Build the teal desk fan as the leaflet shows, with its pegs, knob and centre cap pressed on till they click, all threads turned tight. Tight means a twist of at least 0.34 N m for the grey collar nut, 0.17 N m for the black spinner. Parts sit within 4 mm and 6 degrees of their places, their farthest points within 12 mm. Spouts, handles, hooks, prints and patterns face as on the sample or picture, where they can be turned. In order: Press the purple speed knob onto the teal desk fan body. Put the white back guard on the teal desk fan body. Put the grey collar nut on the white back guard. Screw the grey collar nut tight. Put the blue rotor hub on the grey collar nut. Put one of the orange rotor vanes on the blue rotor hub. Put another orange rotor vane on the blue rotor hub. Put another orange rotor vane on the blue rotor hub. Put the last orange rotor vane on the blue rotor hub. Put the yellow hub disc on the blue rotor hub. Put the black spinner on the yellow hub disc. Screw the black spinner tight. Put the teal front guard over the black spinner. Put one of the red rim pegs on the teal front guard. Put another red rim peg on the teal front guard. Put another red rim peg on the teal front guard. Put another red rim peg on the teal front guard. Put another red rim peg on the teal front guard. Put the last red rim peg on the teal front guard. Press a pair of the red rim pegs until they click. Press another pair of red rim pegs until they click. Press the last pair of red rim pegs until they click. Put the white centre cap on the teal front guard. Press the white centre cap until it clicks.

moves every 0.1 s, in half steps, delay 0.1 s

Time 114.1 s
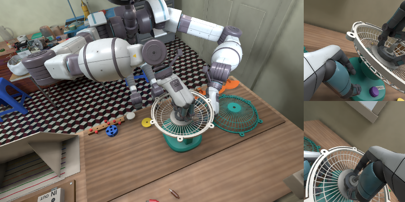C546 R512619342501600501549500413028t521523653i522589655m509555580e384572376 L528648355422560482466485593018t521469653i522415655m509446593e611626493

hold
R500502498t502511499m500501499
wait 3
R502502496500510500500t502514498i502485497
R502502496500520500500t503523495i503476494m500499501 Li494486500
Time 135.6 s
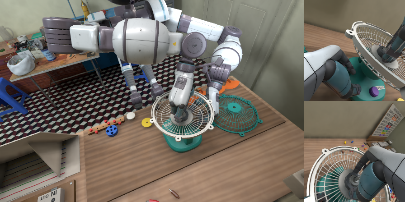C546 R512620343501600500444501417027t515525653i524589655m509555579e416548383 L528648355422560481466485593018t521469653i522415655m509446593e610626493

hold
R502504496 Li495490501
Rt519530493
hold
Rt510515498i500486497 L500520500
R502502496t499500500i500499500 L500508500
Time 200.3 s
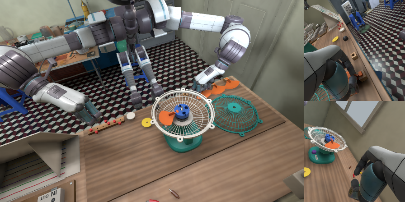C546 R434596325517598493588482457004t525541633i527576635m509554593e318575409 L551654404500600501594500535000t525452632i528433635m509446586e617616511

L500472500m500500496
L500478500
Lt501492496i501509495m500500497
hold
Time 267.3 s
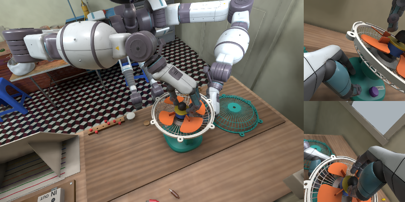C546 R513605342507600497581493441037t522529653i534587655m509587655e377552383 L529647354422560481466485593019t521470653i522415655m509446593e613584487

R518506500e506494501
R520506504t500502500e512490501
R522506502
R522506498500500500500t501505500
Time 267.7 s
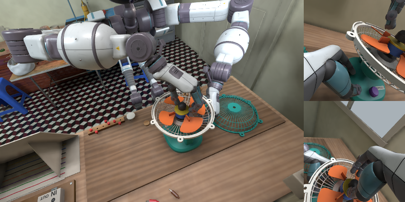C546 R516605343510599496581490442041t521525654i534587655m509587655e378551383 L529647354422560481466485593019t521470653i522414655m509446593e613584487

R523506494
R523506490t500507499
R522506486
R520506484t498506499
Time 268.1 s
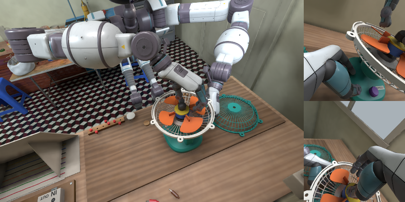C546 R520605344510599495581489442040t523527654i534587655m509587655e381551382 L529647354422560481466485593019t521470653i522414655m509446593e613585487

R518506480t497505499
R515506475 Li494481500
R511506473t496501499
R507506473e510502497
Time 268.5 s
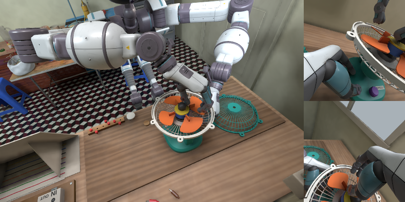C546 R523605341510599495580489442034t524532653i534587655m509587655e385552381 L529647354422560481466485593019t521470653i522414655m509446593e613585487

R503506472t495498500e506500499
R497508472t496496501
R493508473t496495501
R489508475t496494501
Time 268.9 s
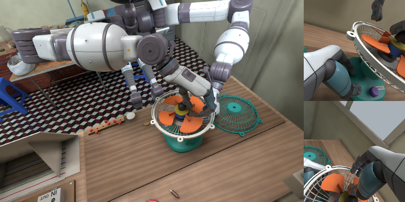C546 R524605337510599495580489442032t522534652i534587655m509587655e387552381 L529647354422560481466485593019t521470653i523414654m509446593e613584487

R484508478t497492501
R480508482t498492501
R479508488t499491501
R479508494t500491501
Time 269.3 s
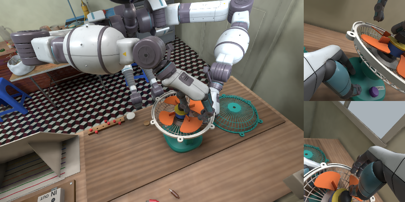C546 R521605333510599495580489442034t519532653i534587655m509587655e385554381 L529648354422560481466485593019t521470653i523415654m509446593e613584487

R480508498t502492501 Li493480501
R480508502t503493501
R483508506t504496501e479496506
R485506508t504497500e481494506
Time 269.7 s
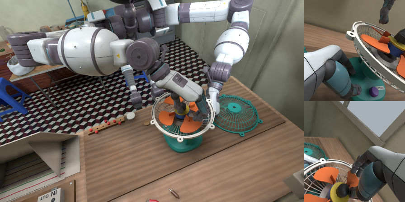C546 R517605333510599495581489442040t518526653i534587655m509587655e380554381 L529647354422560481466485593019t521470653i522415655m509446593e613584487

R489506511t504499500e485496504
R493504513t503501500e487494505
R496504514t503502500
R500504514t502503500
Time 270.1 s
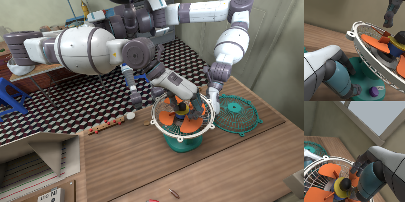C546 R514606336510599495581489442043t521524654i534587655m509587655e377553382 L529647354422560481466485593019t521470653i522415655m509446593e613584487

R502504514t502503500
R507504513t502504500
R511504513t502504500
R513506511t502505500 Li494481501
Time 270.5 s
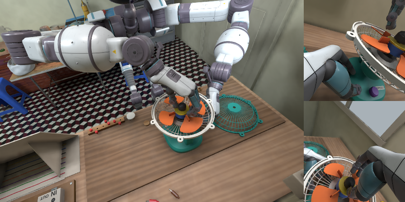C546 R514605340510599495581489442041t521526654i534587655m509587655e376553383 L529647354422560481466485593019t521470653i522414655m509446593e613584487

R515506508t502505499
R519506506t501505499
R522504502t501506499
R522504498
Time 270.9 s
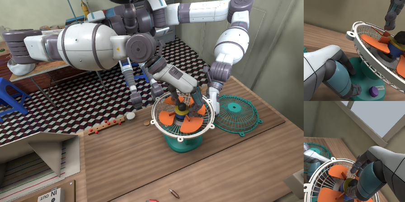C546 R516606343510599495581489442040t523526654i534587655m509587655e377552383 L529647354422560481466485593019t521470653i522414655m509446593e613584487

R523504494t500506499e522492498
R523506490t499506499
R522504486t498505499
R520504484
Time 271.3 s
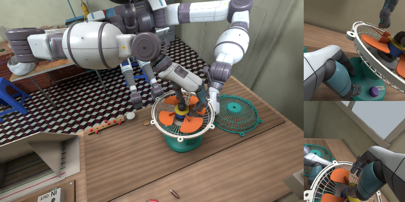C546 R520606344510599495581489442038t524529653i534587655m509587655e381551382 L529647354422560481466485593019t521470653i522414655m509446593e613584487

R516504480t497503499
R515506477t496502499
R511506475
R507506473t495499500
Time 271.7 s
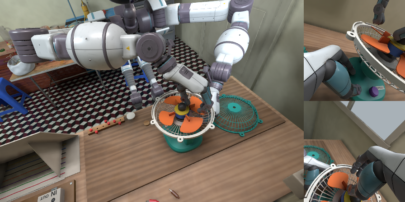C546 R523605341510599495580489442034t524533652i534587655m509587655e385552381 L529647354422560481466485593019t521470653i522414655m509446593e613584487

R503506472t495497501
R499508472t496496501
R493508473t497495501e496502500
R487508474t497494501e490502501
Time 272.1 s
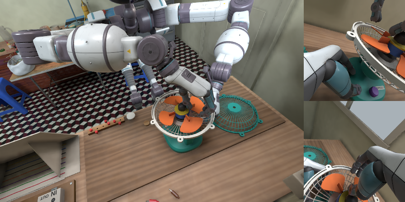C546 R524605337510599496580489442033t521534653i534587655m509587655e387553381 L529647354422560481466485593019t521470653i522414655m509446593e613584487

R482508478t497493501e486504500
R482508484t498492501e484506500 Li494481501
R479508488t500491501e480504502
R479508494t501492501e480504502
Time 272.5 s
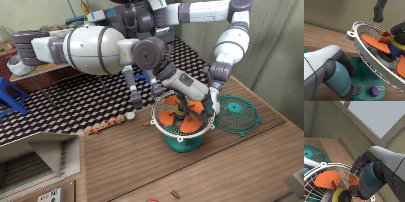C546 R521605333510599495580490442034t518532653i534587655m509587655e385554381 L529647354422560481466485593019t521470653i522415655m509446593e613584487

R478508498t502492501e477502504
R482506502t503494501
R483506506t504495500
R487504509t504497500 Li494481500
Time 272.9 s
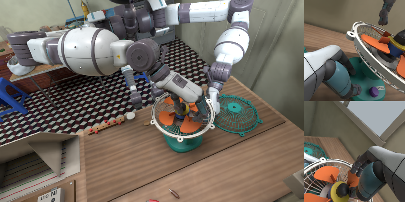C546 R517606333510599495581489442040t518526653i534587655m509587655e380554381 L529647354422560481466485593019t521470653i522415655m509446593e613585487

R489506511t504499500
R493504513t503501500
R496504514t503502500
R500504514t503503500
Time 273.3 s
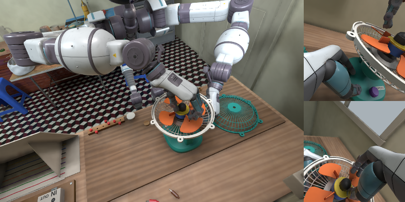C546 R514606336510599495581489442043t521524653i534587655m509587655e377554382 L529647354422560481466485593019t521470653i523415655m509446593e613585487

R502506514t503504500
R504504515t502505500 Li494481501
R504504515t502505500
R503504510502500502500t502505500
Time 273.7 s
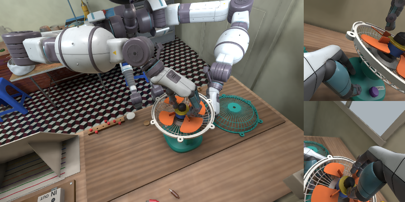C546 R513606340510599495581489442041t522526654i534587655m509587655e376553383 L529647354422560481466485593019t521470653i523415655m509446593e613585487

R500506504507500511500e514486502
R498508500512500517500t501504499
R500506498510500515500t499501500
Rt498499500
